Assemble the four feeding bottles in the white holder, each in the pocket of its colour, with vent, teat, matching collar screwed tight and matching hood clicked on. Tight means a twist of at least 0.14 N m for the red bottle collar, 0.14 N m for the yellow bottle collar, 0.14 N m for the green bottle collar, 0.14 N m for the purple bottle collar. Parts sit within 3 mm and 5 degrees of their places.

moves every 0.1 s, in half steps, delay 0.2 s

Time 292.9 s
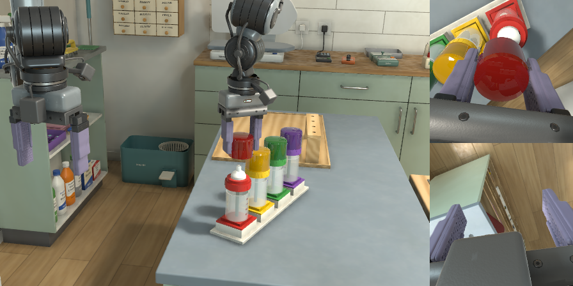C521 R437584444500600500405500531094e406561523 L517603514500600501407500464054e539503575

hold
hold
L500520500
L500540500
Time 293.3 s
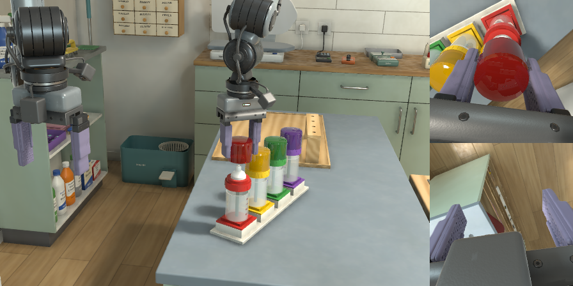C521 R437584444500600500405500531094e406561523 L517603513500600500407500464054e539503575

L498544502
L500538500
L500532500498500500500
L500526500
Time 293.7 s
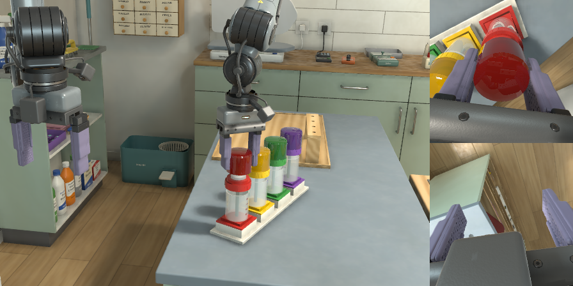C521 R437584444500600500405500531094e406561523 L517612513500600501407500464055e536508574

L500522502
L500520500
L500522502
L500524502
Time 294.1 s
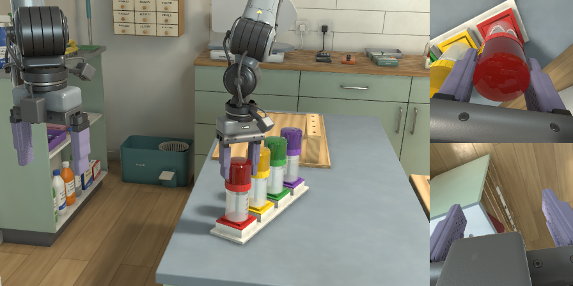C521 R437584444500600500405500531094e406560523 L516616512500600500407500464056e534510574

L501524504
L501522504
L501512504
L501502504
L501492504
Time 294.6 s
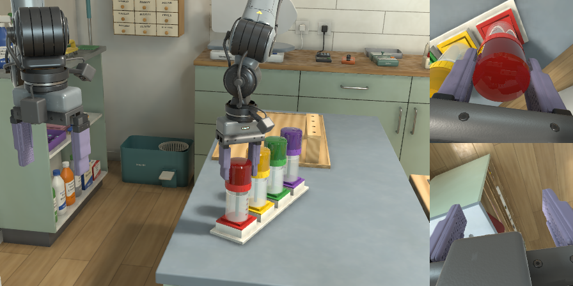C521 R437584444500600500405500531094e406561523 L516616512500600500407500464056e534510574

L500486502
hold
L500496500
hold
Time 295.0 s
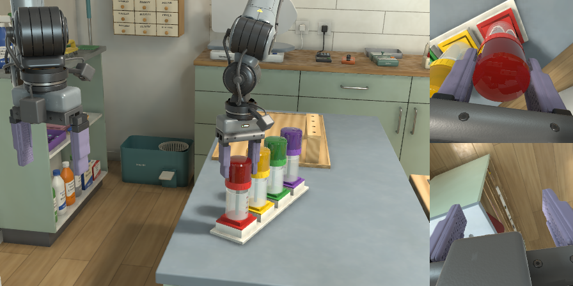C521 R437584444500600500405500531094e406561523 L516614512500600499407499464056e535509574

hold
L500502502
L500508502
L500508502
L500506500502500500514
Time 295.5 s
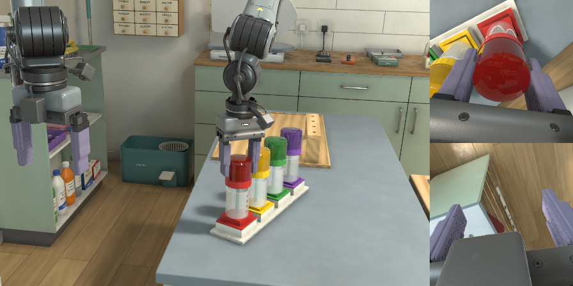C521 R437584444500600500405500531094e406561523 L516615512500600499407499464056e535510574

hold
hold
hold
hold
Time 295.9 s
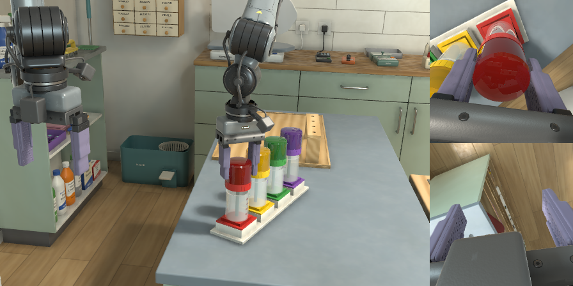C521 R437584444500600500405500531094e406561523 L516616513500600500407500464069e534510574

L500500500
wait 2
L500478500
L500452500
L502428500
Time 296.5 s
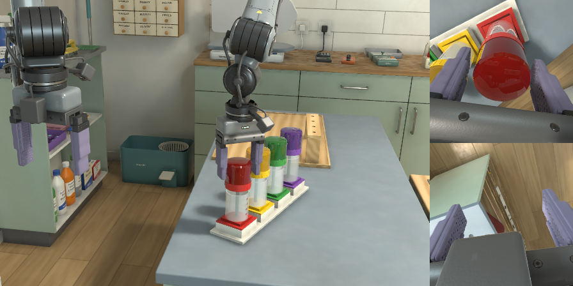C521 R437584444500600500405500531094e406561523 L516614513500600500407500464070e535509574

L500412500
L500406500e527444505
L500410500e522428495
L500428500e515428494
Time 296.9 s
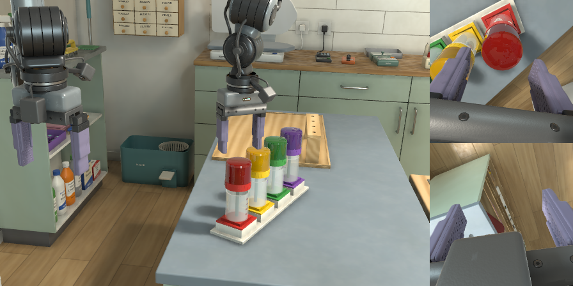C521 R437584444500600500405500531094e406561523 L516595513500600500407500464070e541499576

L500448500e507446493
L498472500e501470494
hold
hold
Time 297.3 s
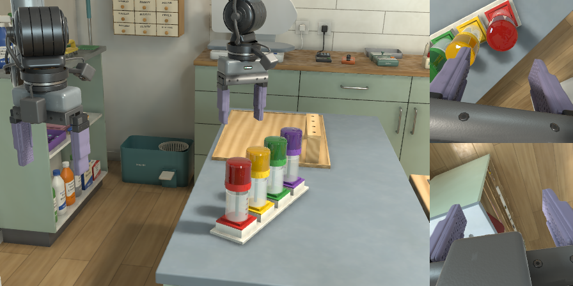C521 R437584444500600500405500531094e406561523 L516583513500600500407500464070e544487574

hold
hold
hold
hold
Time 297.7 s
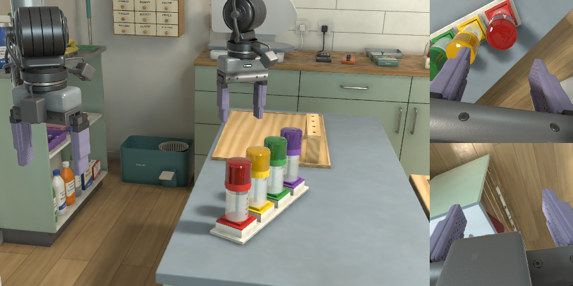C521 R437584444500600500405500531094e406561523 L516583513500600500407500464070e544487574

hold
hold
hold
hold
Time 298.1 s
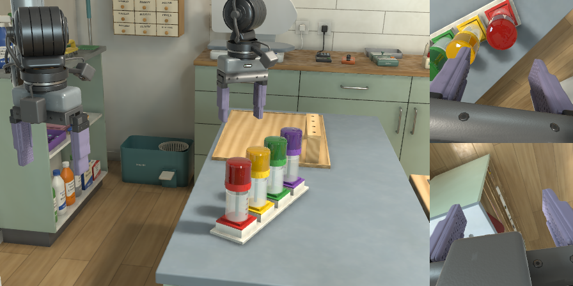C521 R437584444500600500405500531094e406561523 L516583513500600500407500464070e544487574

done
